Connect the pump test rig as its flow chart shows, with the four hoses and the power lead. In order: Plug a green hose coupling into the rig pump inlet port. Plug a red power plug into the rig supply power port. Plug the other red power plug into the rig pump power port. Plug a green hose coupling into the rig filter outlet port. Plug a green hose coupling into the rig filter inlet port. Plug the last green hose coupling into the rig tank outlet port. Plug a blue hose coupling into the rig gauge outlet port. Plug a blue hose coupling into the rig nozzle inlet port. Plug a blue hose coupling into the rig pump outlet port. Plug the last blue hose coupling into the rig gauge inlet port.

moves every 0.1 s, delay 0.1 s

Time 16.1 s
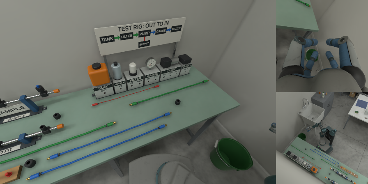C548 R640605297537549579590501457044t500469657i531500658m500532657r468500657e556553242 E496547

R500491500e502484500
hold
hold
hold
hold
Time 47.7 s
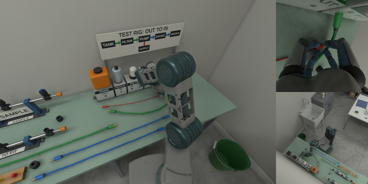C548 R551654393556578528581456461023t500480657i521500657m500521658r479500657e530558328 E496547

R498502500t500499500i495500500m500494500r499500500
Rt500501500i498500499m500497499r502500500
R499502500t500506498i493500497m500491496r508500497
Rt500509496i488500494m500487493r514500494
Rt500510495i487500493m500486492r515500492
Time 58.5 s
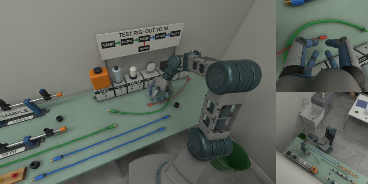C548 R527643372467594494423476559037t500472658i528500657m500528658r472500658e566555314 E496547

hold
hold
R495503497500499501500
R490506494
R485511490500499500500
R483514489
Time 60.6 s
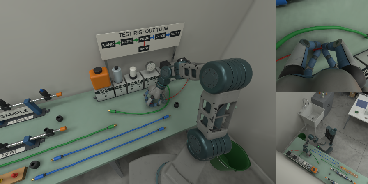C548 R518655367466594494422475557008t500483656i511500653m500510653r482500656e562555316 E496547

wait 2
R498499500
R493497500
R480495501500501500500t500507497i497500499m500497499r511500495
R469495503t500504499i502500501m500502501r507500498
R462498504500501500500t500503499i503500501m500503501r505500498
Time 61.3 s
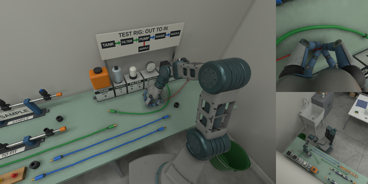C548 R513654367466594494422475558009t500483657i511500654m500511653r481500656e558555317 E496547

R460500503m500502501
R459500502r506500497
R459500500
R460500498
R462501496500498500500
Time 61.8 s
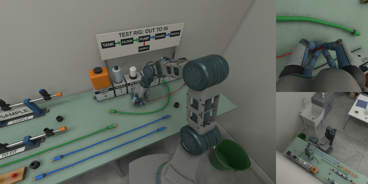C548 R491653368466594494422476558012t500482657i514500654m500513654r481500657e547557322 E496547

R463501494500496500500
R463501493500496500500
R463501492501496501500
R465502492500496501500
R472501493500497500500
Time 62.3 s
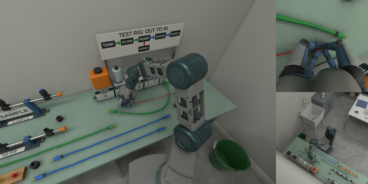C548 R471654364467594492419476553012t500482657i514500654m500513654r481500657e535559326 E496547

R480501495500498500500
R489500497
hold
hold
hold
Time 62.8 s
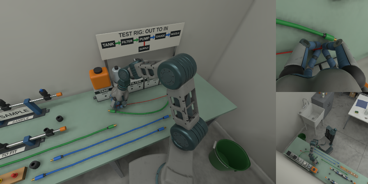C548 R464655362467594491417476551012t500482657i514500654m500513654r481500657e531559326 E496547

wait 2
R500499500t500502499r503500499
Rt500499500r499500500
R500498500t500498500i502500500m500502500r498500500
R500497500t500497500i504500500m500504500r497500500
R501490500t500499500i502500500m500502500r499500500
R502481501500501500500t500495500i505500501m500506501r496500500
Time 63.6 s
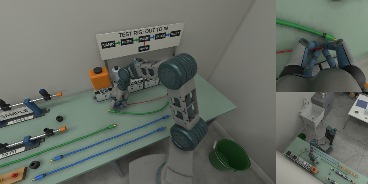C548 R464652362467594491417476551018t500479657i516500654m500516654r478500657e532559326 E496547

R507474501500506500500t500495500i507500502m500508502r496500500
R514472502501514500500t500495500i508500502m500509502
R522472504501522500500i507500502m500506502r498500500
R528473505501527500500m500504501
R532476506501530499500
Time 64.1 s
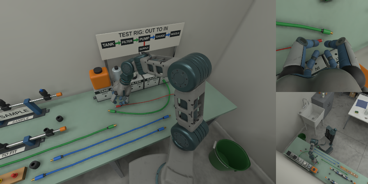C548 R471639364465594501432475569032t500474657i525500657m500525657r474500657e542553315 E496547

R536480506501531499500
R537485507501531499500i501500500m500501500r499500500
R536490507501530500500
R535494507501530500500e521499482
R536497507501531499500
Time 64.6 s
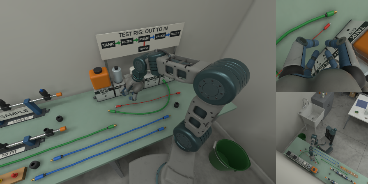C548 R490631368472594521480473594034t500473657i526500657m500527657r473500657e555551301 E496547

R538498508501531499500
R538499508502530499500
R539500508502530499500t500499500i501500500m500501500
R540500508501531499500
R539500509501531499500
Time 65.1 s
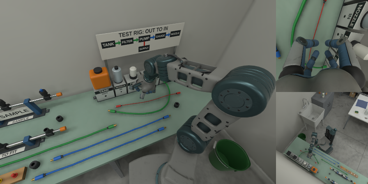C548 R511630373488593535534471589035t500473657i527500657m500527657r473500657e561551295 E496547

R538500509502530499500
R538501509503530500500
R538501509503531500500
R537501508503531499500r499500500
R535502508503531499500
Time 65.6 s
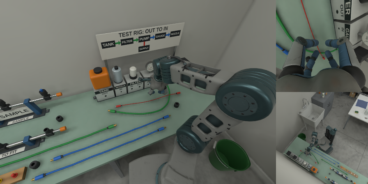C548 R533630377509592539577469555036t500472657i527500657m500528657r473500657e561551294 E496547

R534504508503531500500
R535507509502530500500
R535511509502530499500
R535517509503531499500
R533520508503530500500t500499500i501500500m500501500
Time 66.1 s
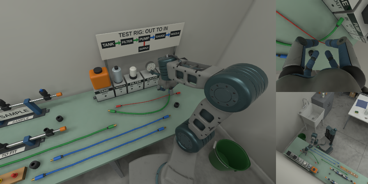C548 R552634382530590531594467503036t500472657i527500657m500528657r472500657e555551303 E496547

R530521507503527500500
R524518506502522500500
R516513505502516500500
R509507502501509500500
hold
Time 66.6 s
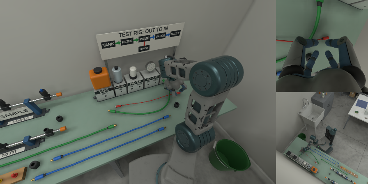C548 R566643384540589519588468464038t500471657i528500657m500528657r472500657e551552313 E496547

R500500500
hold
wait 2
R504502504
R509504509500500501500t500501500i499500500m500499500r501500500
R515508513499501502500i500500501r499500500
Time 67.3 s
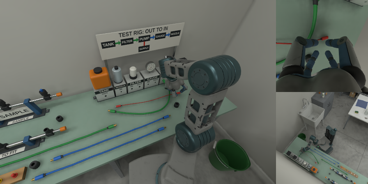C548 R567644386541589519587468463038t500471657i528500657m500528657r472500657e552553314 E496547

R517510515499501503500r499500500
R514512513499500502500r499500500
R510512509
R506512505r501500500e506505508
R504512502i500500499e506504505
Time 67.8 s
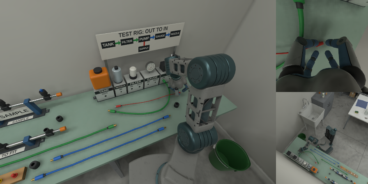C548 R574651392538591517588470463036t500472657i528500658m500528657r471500657e554555321 E496547

R503510501e502502504
R501507501t500505500i494500499m500496500r505500500
R499504500i495500500
R498502498t500510500i490500500m500490500r510500500
R497502498t500502499i498500499m500497499r503500499
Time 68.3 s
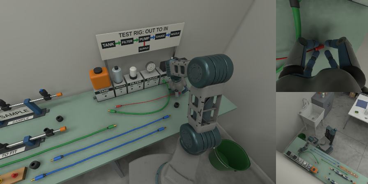C548 R574654392538591518588470463028t500477657i524500657m500524657r476500657e554556323 E496547

R497502499t500505498i492500497m500492497r508500497
Rt500506498i493500497m500492497r509500497
Rt500507498i492500497m500492497r510500496
Rt500507497i493500497m500493497r511500495
Rt500508496i494500497m500495497r512500494
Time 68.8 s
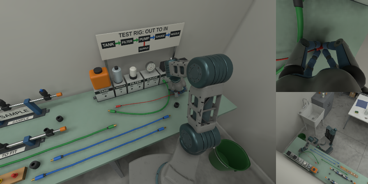C548 R574655392538591518588471463013t500481657i514500654m500513654r480500657e554556323 E496547

Rt500509496i495500498m500495498r514500494
Rt500510496i494500497m500494497r515500493
hold
hold
R501494500
R502487501500499500500
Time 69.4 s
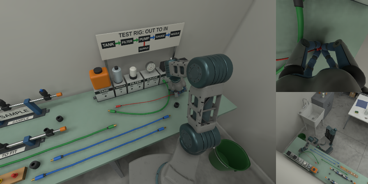C548 R574654392538591517588470463010t500481657i511500653m500510653r481500657e554556322 E496547

R504481503501495500500t500507497i499500500m500499500r511500495
R508478506501489500500t500504498i503500502m500503502r507500497
R512480508502482499500
R515483510504476498500t500506497i501500500m500501500r509500496
R516487512504472498500t500507497i498500499m500498499r510500496
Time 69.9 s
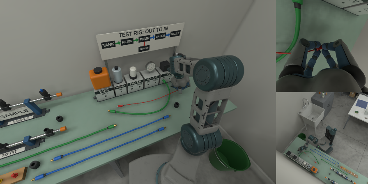C548 R577645395534590527593470481013t500481657i513500654m500513654r480500657e560553314 E496547

R518489513504471499500t500508497i496500498m500496498r512500495
R520493515504471499500t500509496i495500497m500495497r514500494
R522495516505472499500t500510496i494500497m500494497r515500493
R522497517505472499500t500510495i494500497m500494497r516500492
R523497516504471499500
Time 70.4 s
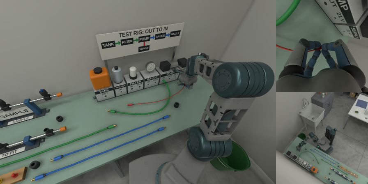C548 R587640403517586548590467528010t500481657i511500653m500510653r481500657e571553308 E496547

R523496517504471499500
R522495517504471499500
R521495516505471499500
R520495516505472499500
R516499517504476499500
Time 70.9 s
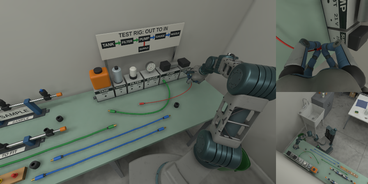C548 R599637413489582556560460570010t500482657i511500653m500510653r481500657e586559313 E496547

R511505520503481499500
R503511521502488500500t500508497i497500499m500497499r513500494
R497515520t500505498i502500501m500502501r509500496
R495512516t500504498i503500501m500503501r507500496
R497508510r507500497
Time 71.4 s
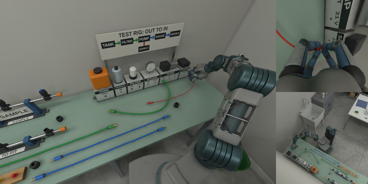C548 R600642422479581555545458579012t500481657i512500654m500512654r480500657e593567324 E496547

R499503504
R500501501r508500497
hold
hold
hold
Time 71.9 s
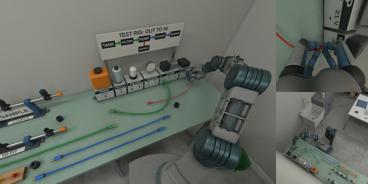C548 R600643424479580556546458578013t500481657i514500654m500513654r480500658e593568325 E496547

R499502502500499500500t500509496i493500497m500493497r516500493
R498506505499498500500t500516492i484500491m500484491r525500486
R496508508499497500500t500520489i479500486m500479486r531500481
R495508509499497500500
R496506508i482500488
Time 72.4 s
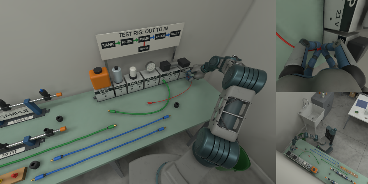C548 R598646427477581554542459581008t500482657i509500652m500509652r481500657e593571329 E496547

R498503506m500483488
hold
hold
hold
R500500502
R499500503501500499500
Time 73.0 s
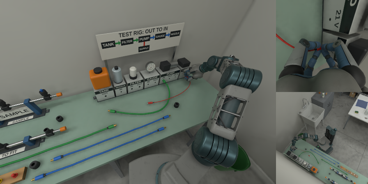C548 R598647429477581554542459581008t500482657i509500652m500509652r481500657e593572331 E496547

R498500505
R498499505
R498500505
R498500505t500520488i480500486m500480486r533500478
Rt500524485i475500481m500475481r538500472
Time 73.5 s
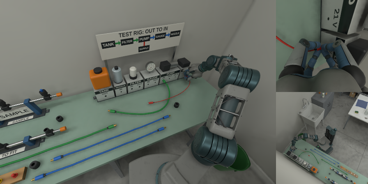C547 R597647431477581554542458581007t500482656i509500652m500509652r482500657e592573332 E496547

Rt500528482i470500475m500470475r542500466
Rt500531479i466500470m500466470r546500460
R497499503t500534475i463500464m500463464r549500454
Rt500537471i460500458m500460458r552500447
hold
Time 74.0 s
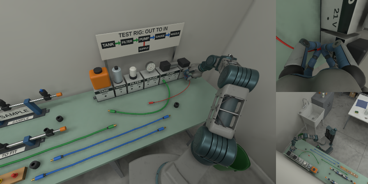C547 R597647431477581554542458580006t500483656i508500652m500508652r482500657e592573332 E496547

R498500503501500501500
R498500502505500502500t500536472
R499500501509499503500
R498499503507499502500
R496499505503500501500
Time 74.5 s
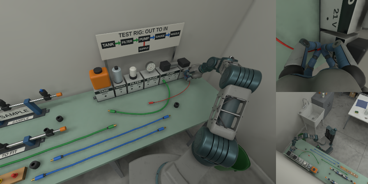C547 R597647431475576560543454577005t500483656i508500652m500508652r482500657e594572330 E496547

R495498508e500505502
R493498510
R492498512
R490498514
R489498515t500537471r551500448
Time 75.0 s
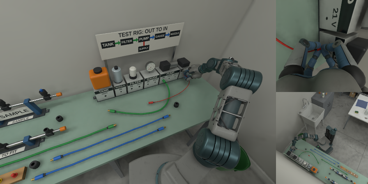C547 R597647432475577559544454577005t500483656i508500652m500508652r482500656e594574332 E496547

R491499513502499500500
hold
hold
hold
R495499507t500534475i462500462m500462462r551500451
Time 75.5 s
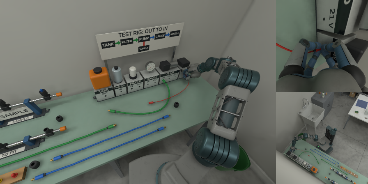C547 R596647434475576560544454577004t500484655i508500651m500507651r481500657e593574332 E496547

R497500504t500530480i467500470m500467470r547500460
R498500502t500525484i472500477m500472477r541500468
R499500501t500521488i478500484m500478484r535500475
R500500501t500515492i485500490m500485490r528500482
Rt500510496i492500496m500493496r521500489
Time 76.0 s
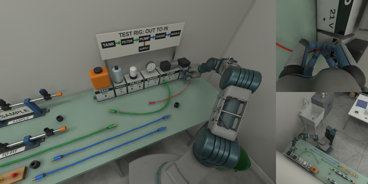C548 R596647433475576560543453577005t500484655i509500652m500508652r480500657e594574331 E496547

R500500500t500505499i501500501m500501501r512500495
R501500499t500503499i501500501m500502501r508500497
R501500498t500501499i500500499m500499500r503500499
R502499496t500501499i499500499r501500499
R504496493t500500499i500500499m500500499r500500499
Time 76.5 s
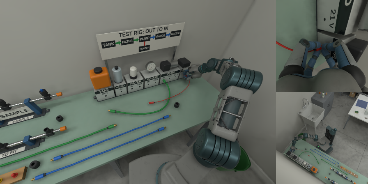C548 R596646432474575561543453577009t500482656i512500653m500510653r478500659e594573330 E496547

R505492489
R505484484
R500477481499499499500t500499500i501500500m500501500r500500499
R489474476498493495500t500498501i505500502m500506502
R477475472496487490500t500496501i508500503m500509503r498500500
